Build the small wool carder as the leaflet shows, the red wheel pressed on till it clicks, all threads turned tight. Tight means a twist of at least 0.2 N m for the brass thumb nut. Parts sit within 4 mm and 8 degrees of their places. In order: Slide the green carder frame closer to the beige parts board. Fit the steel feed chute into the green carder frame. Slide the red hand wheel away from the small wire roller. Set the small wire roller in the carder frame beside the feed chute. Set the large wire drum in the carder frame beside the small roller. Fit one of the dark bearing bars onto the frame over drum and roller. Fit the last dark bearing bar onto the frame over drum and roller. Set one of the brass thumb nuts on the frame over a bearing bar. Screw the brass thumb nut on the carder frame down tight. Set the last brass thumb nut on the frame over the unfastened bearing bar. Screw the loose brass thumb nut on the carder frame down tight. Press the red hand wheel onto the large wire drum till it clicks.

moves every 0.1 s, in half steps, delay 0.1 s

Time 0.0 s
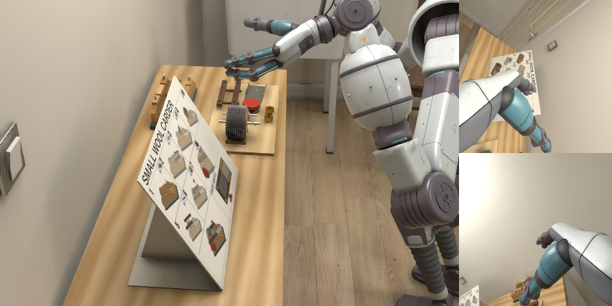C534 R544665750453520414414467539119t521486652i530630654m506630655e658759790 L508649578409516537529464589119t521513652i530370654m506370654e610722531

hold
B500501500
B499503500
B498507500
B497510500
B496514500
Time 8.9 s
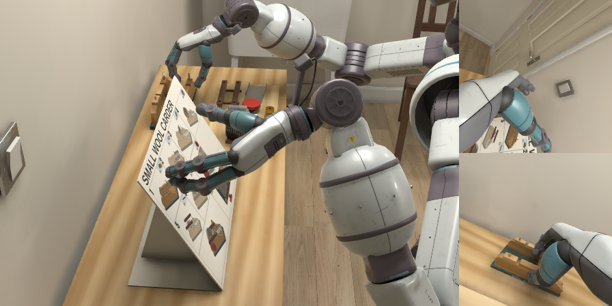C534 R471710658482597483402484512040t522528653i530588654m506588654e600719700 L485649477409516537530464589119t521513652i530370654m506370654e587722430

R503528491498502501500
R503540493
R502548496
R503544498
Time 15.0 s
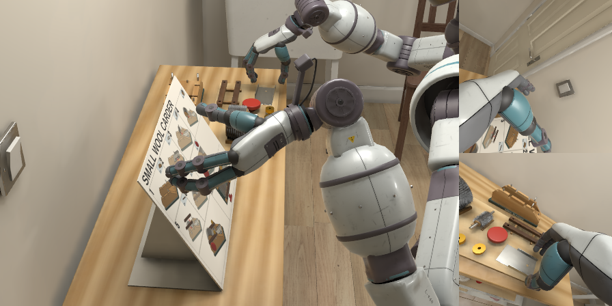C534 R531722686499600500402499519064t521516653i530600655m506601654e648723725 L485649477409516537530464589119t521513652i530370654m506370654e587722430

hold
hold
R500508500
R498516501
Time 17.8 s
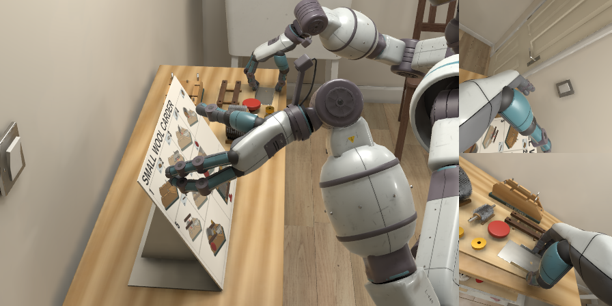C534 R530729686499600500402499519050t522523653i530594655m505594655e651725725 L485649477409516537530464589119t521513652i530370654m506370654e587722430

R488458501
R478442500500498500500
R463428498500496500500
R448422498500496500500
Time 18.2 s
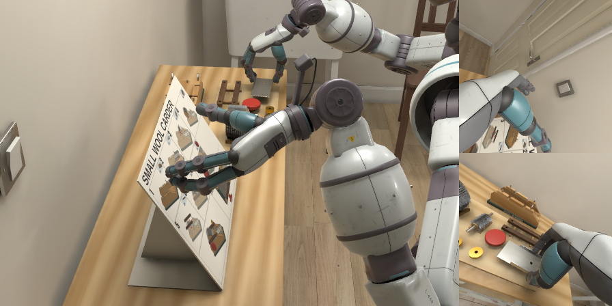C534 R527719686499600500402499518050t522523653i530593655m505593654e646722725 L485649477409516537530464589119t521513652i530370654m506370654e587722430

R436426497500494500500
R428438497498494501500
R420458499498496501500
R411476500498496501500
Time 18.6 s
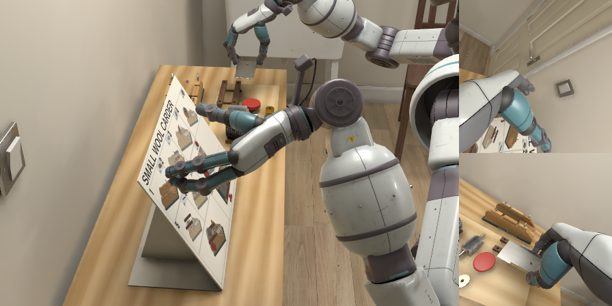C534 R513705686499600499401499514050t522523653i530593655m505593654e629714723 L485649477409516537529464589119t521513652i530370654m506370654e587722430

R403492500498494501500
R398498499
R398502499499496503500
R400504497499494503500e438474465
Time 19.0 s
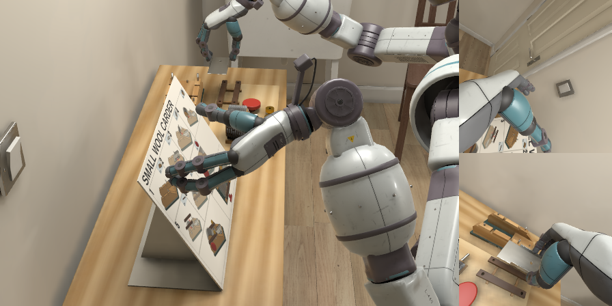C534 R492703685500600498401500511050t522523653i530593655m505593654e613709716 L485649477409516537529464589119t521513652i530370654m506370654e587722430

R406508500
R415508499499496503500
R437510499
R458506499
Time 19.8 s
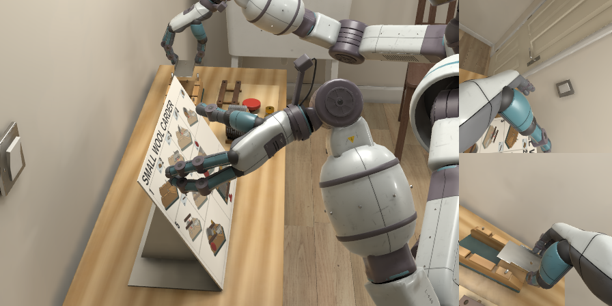C534 R469705685499600497400499507050t522523653i530593655m505593654e595702705 L485649477409516537530464589119t521513652i530370654m506370654e587722430

R501504502498498501500
R502508503498496501500
R501516504498496501500
R501524504498496501500t501525494i499483496m501490498
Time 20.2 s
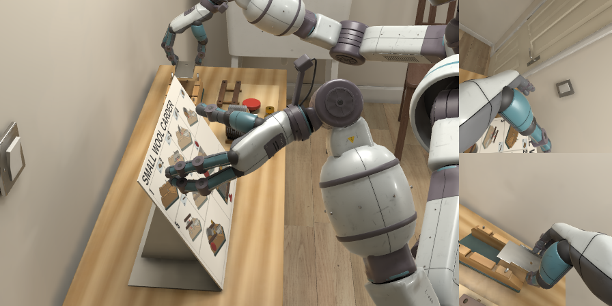C534 R469706686498600497400499505050t522523653i530593655m505593654e596703705 L485649477409516537530464589119t521513652i530370654m506370654e587722430

R502536503
R501540502
R500536500
R500526500
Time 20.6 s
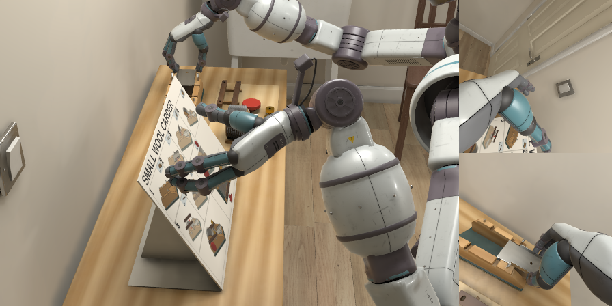C534 R469714686498600496400498504050t521522653i529593655m506593654e598707705 L485649477409516537530464589119t521513652i530370654m506370654e587722430

R500512500
hold
hold
R500502500
R502504499501502502500
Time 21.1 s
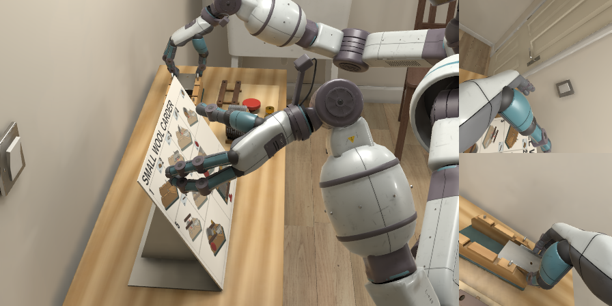C534 R469716686498600496400498504050t521522653i529592655m506593654e599709705 L485649477409516537530464589119t521513652i530370654m506370654e587722430

R502510499503502508500
R503514498503502512500
R503512498502502513500
R504508499501500512500
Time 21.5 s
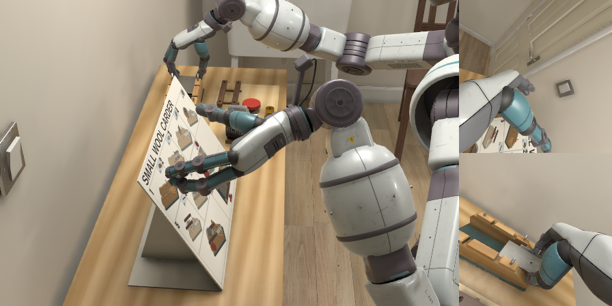C534 R469719686492600498400492505050t521522653i529592655m506593654e602712705 L485649477409516537530464589119t521513652i530370654m506370654e587722430

hold
hold
hold
R499504498t502519497i500488498m500493499
Rt500507499i500496499m500498499
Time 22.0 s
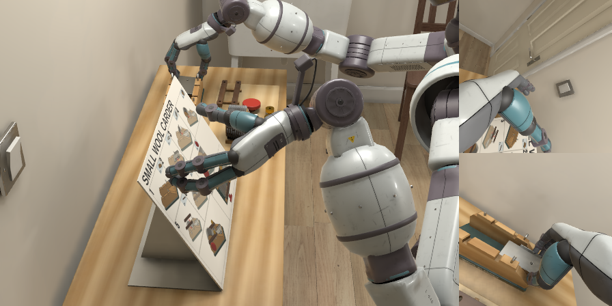C534 R470719686488599499401489505050t521522653i529593654m506593655e604715706 L485649477409516537530464589119t521513652i530370654m506370654e587722430

Rt500499500i500501500m500501500
hold
Rt501499500
Rt501499500i500501500m500501500
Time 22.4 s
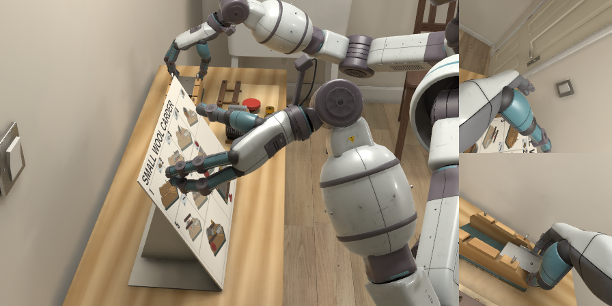C534 R470719686489599498401489505053t520521653i530595655m506595655e604715706 L485649477409516537530464589119t521513652i530370654m506370654e587722430

Rt501496500i500503500m500502500
Rt502492500i500507500m500506500
Rt502491501m500506500
Rt503492501i500503500m500503500
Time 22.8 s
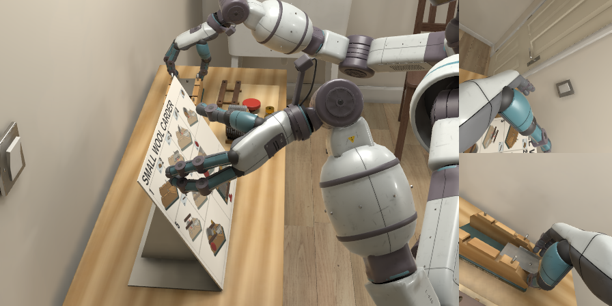C534 R470719686488599498401489505058t519519653i530598655m506598655e604715706 L485649477409516537530464589119t521513652i530370654m506370654e587722430

hold
Rt501501500
R500498500
R500492500t501502500
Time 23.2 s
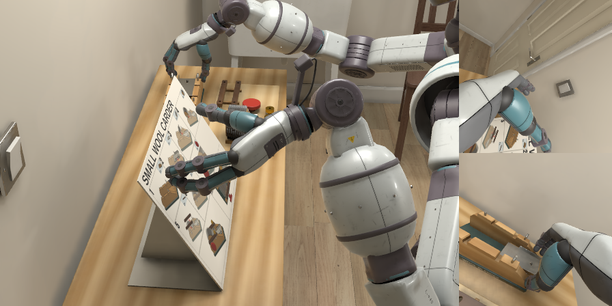C534 R470719686488599498401488505068t521513653i530601655m506601655e604715706 L485649477409516537530464589119t521513652i530370654m506370654e587722430

R502484499500502500500
R511474498498506501500t500501500e504490509
R522472493497512502500e511494512
R537478490494522502500
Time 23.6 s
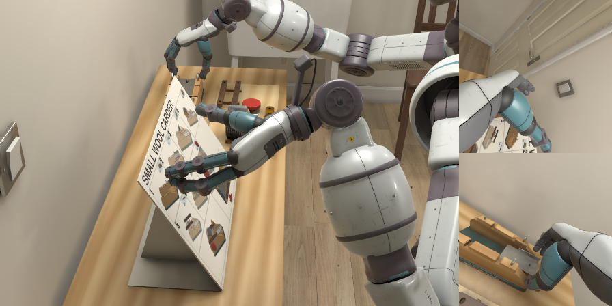C534 R471715685488599498401488508066t522514653i530601655m506601655e604714707 L485649477409516537530464589119t521513652i530370654m506370654e587722430

R547490483492528503500
R555498482492532503500
R557502481489532502500
R558500478489534502500
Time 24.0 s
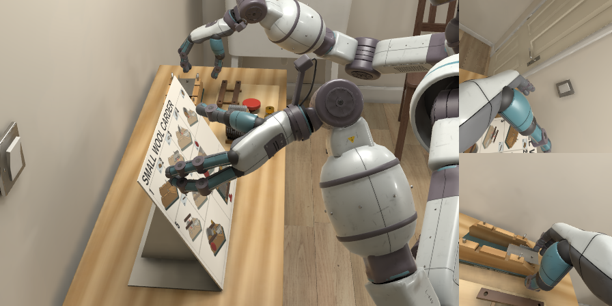C534 R481713682484599495405486529066t522514653i530601655m506601655e610718709 L485649477409516537530464589119t521513652i530370654m506370654e587722430

R558500478489534502500
R557502477491534501500
R555502475491534501500e514522496
R556502472491534501500e510520493
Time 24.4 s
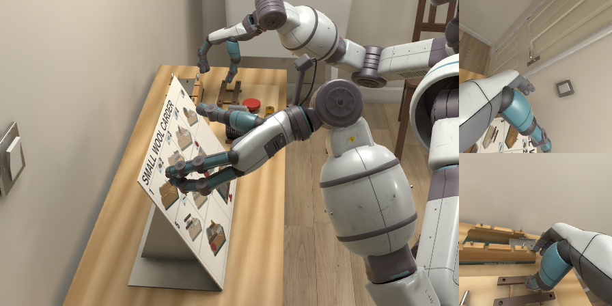C534 R493713677479598492416487553066t522514653i530601655m506601655e615725709 L485649477409516537530464589119t521513652i530370654m506370654e587722430

R555502470491532501500
R554502469488532501500
R554500469488534501500
R554502469491534501500
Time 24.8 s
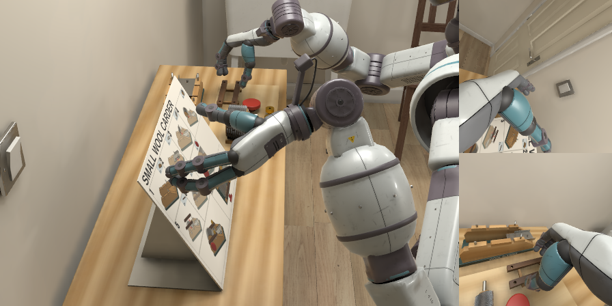C534 R505713670474596489432490573066t522514653i530601655m506601655e618730706 L485649477409516537530464589119t521513652i530370654m506370654e587722430

R551502468491534501500e492514484
R545504467491530501500e494478513
R538506467493528500500e501416562
R534512468492528498500e501372584
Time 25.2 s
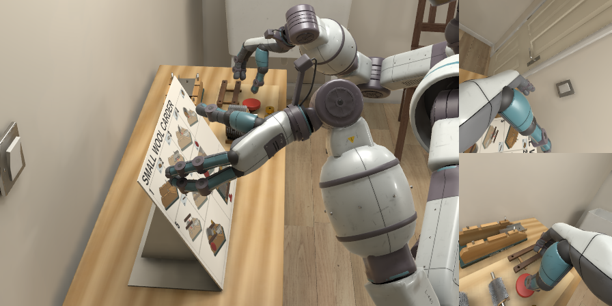C534 R515714663469594489452494587066t522514653i530601655m506601655e617733705 L485649477409516537530464589119t521513652i530370654m506370654e587722430

R529520468490528499500e495366571
R521522474492524498500e490394546
R514518481494518499500e488430522
R507510488496510498500e489460509
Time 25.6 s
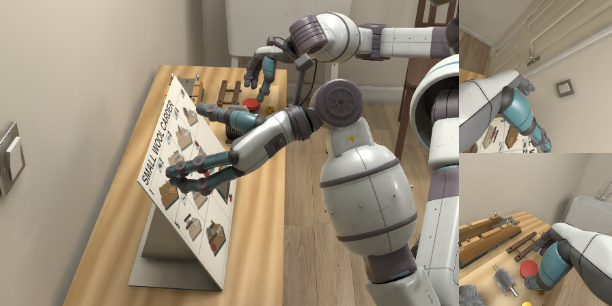C534 R521718657466594491470499595066t522514653i530601655m506601655e617708719 L485649477409516537530464589119t521513652i530370654m506370654e587722430

hold
hold
hold
R499502498
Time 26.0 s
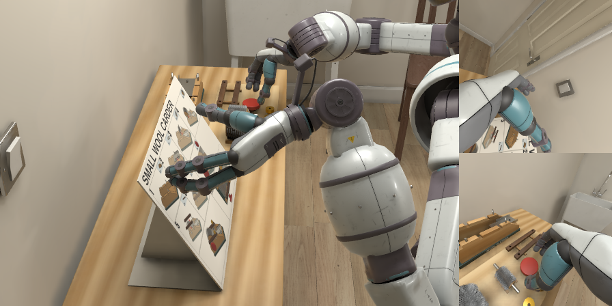C534 R521718656466594490472500596066t522514653i530601655m506601655e615703720 L485649477409516537530464589119t521513652i530370654m506370654e587722430

R496506498e499492503
R494514499e502486506
R492520498e501478509
R489526498e498472508
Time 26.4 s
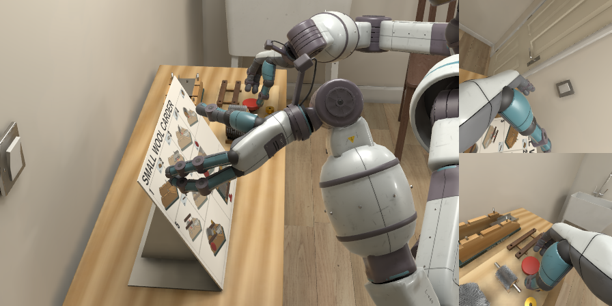C534 R520721656467594490472500596066t522514653i530601655m506601655e615702720 L485649477409516537530464589119t521513652i530370654m506370654e587722430

R489526498e497476507
R492524498e498482504
R494518499e497482502
R496512498e501486504
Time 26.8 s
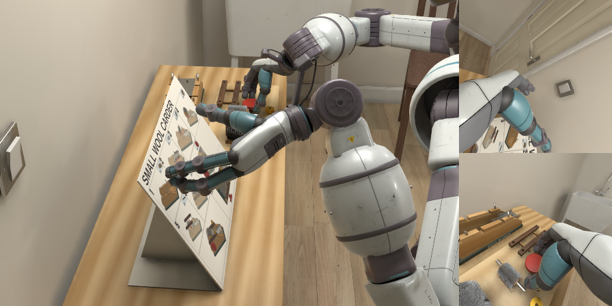C534 R518726655467594490472500596066t522514653i530601655m506601655e615697721 L485649477409516537530464589119t521513652i530370654m506370654e587722430

Re499490503
hold
hold
Rt500502500i500498500m500498500
Rt500505500i500495500m500495500
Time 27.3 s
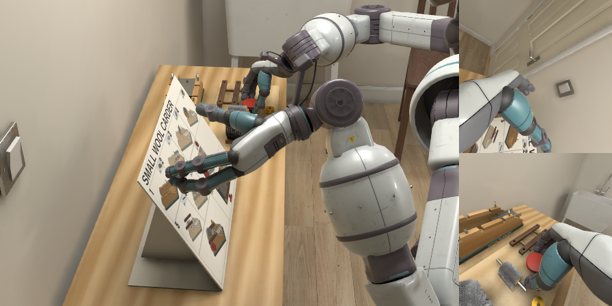C534 R518727655466594490472500596066t522514653i530601655m506601655e615695722 L485649477409516537530464589119t521513652i530370654m506370654e587722430

Rm500494500
Rt499504500i500495500m500494500
Rt499504500i500495500m500494500
Rt500504500i500495500m500494500
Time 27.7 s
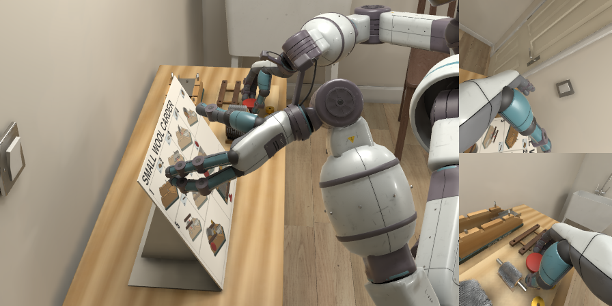C534 R518727655466594490472500596055t522519653i530595655m506594655e615695722 L485649477409516537530464589119t521513652i530370654m506370654e587722430

Rt500504500i500495500m500494500
Rt500504500i500495500m500494500
Rt500501500i500499500m500499500
Rt500506499i500497499m500498499
Rt501512498i500494499m500497498
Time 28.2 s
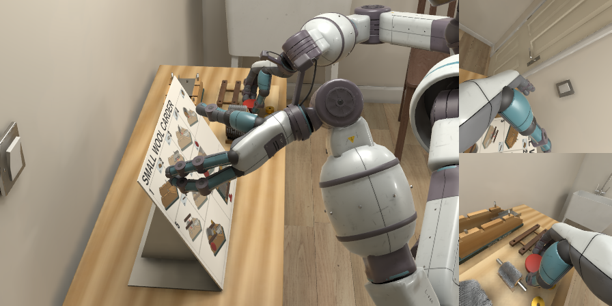C534 R518727655466594490472500596048t521521654i530590655m506589655e615695722 L485649477409516537530464589119t521513652i530370654m506370654e587722430

Rt501516497i500492498m500495498
Rt501514498
Rt501515498i500490499m500493499
Ri500490499
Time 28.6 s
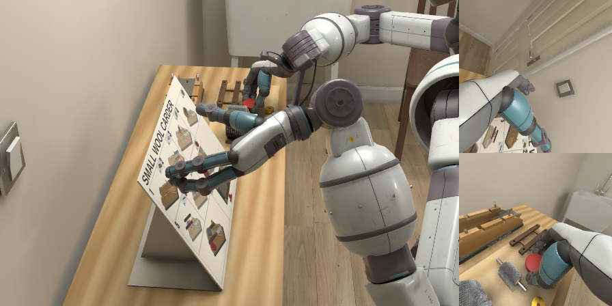C534 R518727655467594490472500596046t522523653i530590654m506589655e615695722 L485649477409516537530464589119t521513652i530370654m506370654e587722430

R501494502e499488503
R501486504e500472507
R506482516e510458515
R511482527e523466520
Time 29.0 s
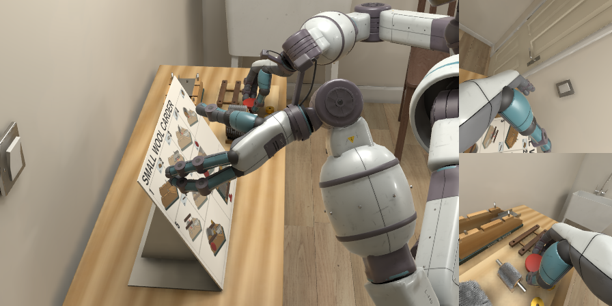C534 R518726656466594490472500596046t522523653i530590655m505588655e615692723 L485649477409516537530464589119t521513652i530370654m506370654e587722430

R517488539e538482525
R520494544500498500500e543490524
R517500539
R512502528
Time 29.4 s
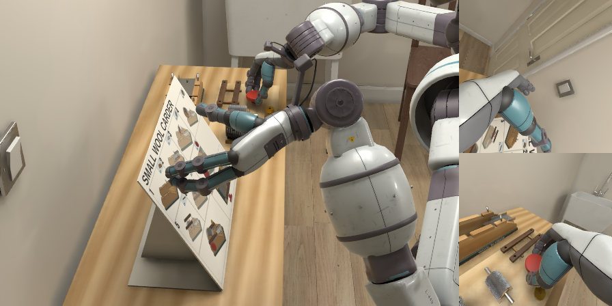C534 R521723663466594490472500596046t522523653i530589655m505588655e622687728 L485649477409516537530464589119t521513652i530370654m506370654e587722430

R504508514
R501514504
R500516500
R500514500t500512499i500493499m501496499
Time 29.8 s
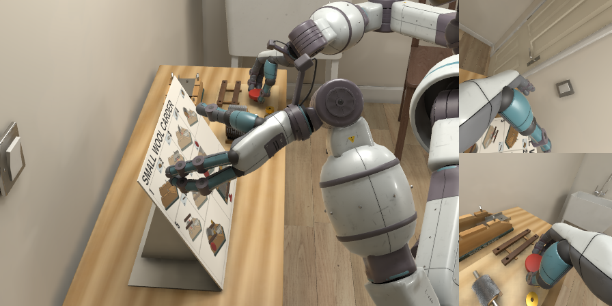C534 R523725667466594490471500596046t522523653i530589655m505588655e626688730 L485649477409516537530464589119t521513652i530370654m506370654e587722430

R500510500t500504500i500498500m500499500
Rt500499500i500501500m500501500
hold
Rt500499500i500501500m500501500
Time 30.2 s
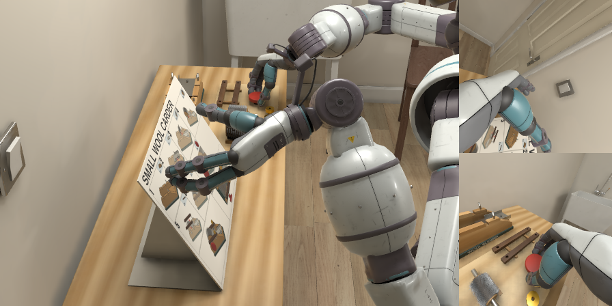C534 R523727667466594490471500596049t522521654i530591655m505590655e626689729 L485649477409516537530464589119t521513652i530370654m506370654e587722430

Ri500501500m500501500
Rt500497500i500503500m500503500
Rt500494500i500507500m500508500
Rt500493499i500508499m500510499
Rt500497499
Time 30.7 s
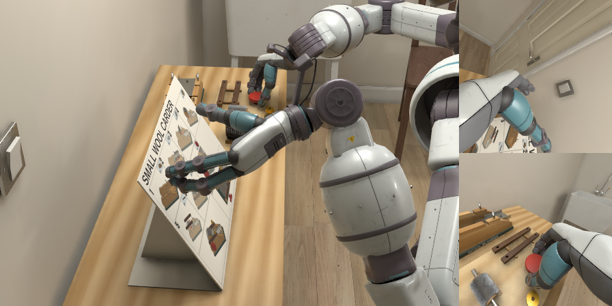C534 R523727667466594490471500596055t521518654i530594655m505593655e626689729 L485649477409516537530464589119t521513652i530370654m506370654e587722430

Ri500503500
Rt500501500m500501500
hold
hold
Rt500501500
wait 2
R500490500
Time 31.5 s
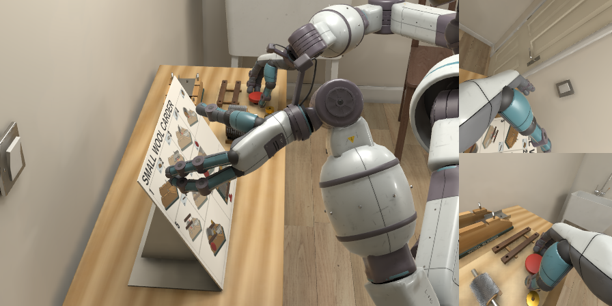C534 R523727667466594490471500596065t521515653i530600655m505601655e626689729 L485649477409516537530464589119t521513652i530370654m506370654e587722430

R499482498500502500500t500502500i500498500m500498500
R496470493498504497500t500505500i500495500m500495500e482482495
R493464486496506493500t500509500i500492500m500492500e472474490
R483462475491512489500t500510500i500495500m500495500e454464482
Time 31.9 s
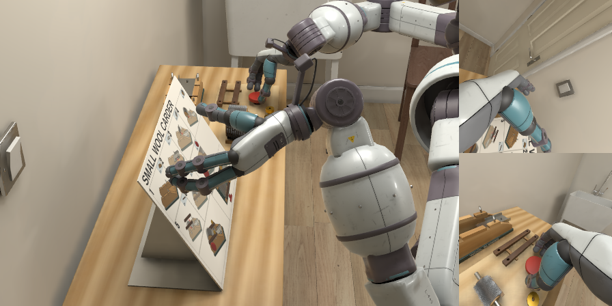C534 R522722666467594490473501596059t521518653i530597655m505598655e624687729 L485649477409516537530464589119t521513652i530370654m506370654e587722430

R477468465487516485500t500503500i500494500m500495500e439452474
R472478458485518481500t500502500i500496500m500495500e432448466
R472484454484520480500t500499500i500498500m500499500e431448462
R470494452484522480500t500505499i500496499m500499499e434446460
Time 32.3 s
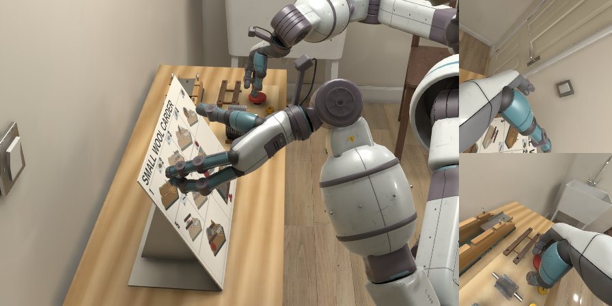C534 R517717658477596483486514598046t521524653i530590655m505591654e613678724 L485649477409516537529464589119t521513652i530370654m506370654e587722430

R470500452482520481500t500501500i500499500m500499500e441442458
R473506456483518482500t500501500i500498500e449450460
R476506461486516483500t500505500i500495500m500497500e457462464
R481506472489512488500t500499500i500499500m501500500e471472474
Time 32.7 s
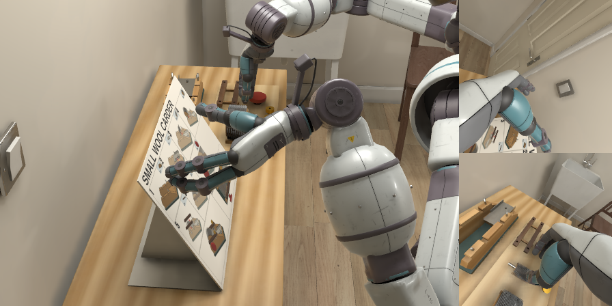C534 R512717648487596474504526596042t521526653i530588655m505590654e600667715 L485649477409516537529464589119t521513652i530370654m506370654e587722430

R488506482493508493500t500500501i500502500e481482482
Rm500501500e493488493
R499500498
hold
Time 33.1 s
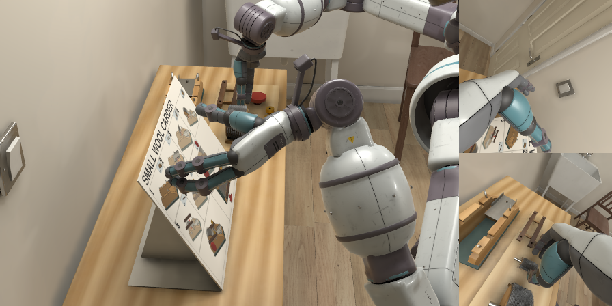C534 R510718644491595471510530595042t521527654i530589655m506590654e595662711 L485649477409516537530464589119t521513652i530370654m506370654e587722430

R500500500
R500502500
R499510498499500498500e499496498
R498520497e498488497
R496528493500498500500e498484497
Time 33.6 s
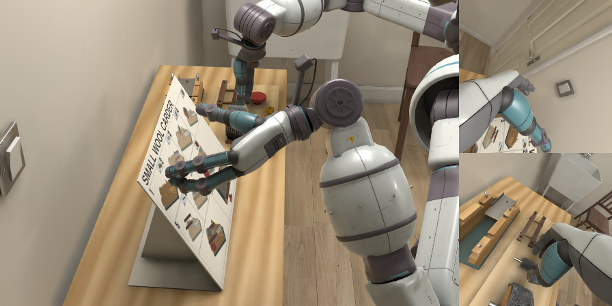C534 R510719644491595470510530595042t521527654i530589655m506590654e595662711 L485649477409516537530464589119t521513652i530370654m506370654e587722430

R496532491e493494493
R496528491e495506496
R498522494e495510496
hold
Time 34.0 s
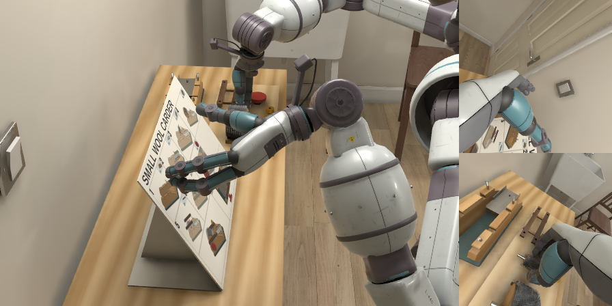C534 R509725642491595470509530595042t521527654i530589655m506590654e594661710 L485649477409516537530464589119t521513652i530370654m506370654e587722430

hold
Rt500504499i500498500m500499500
R500500500t500507499i500495500m500495500
Rt500506500i500495500
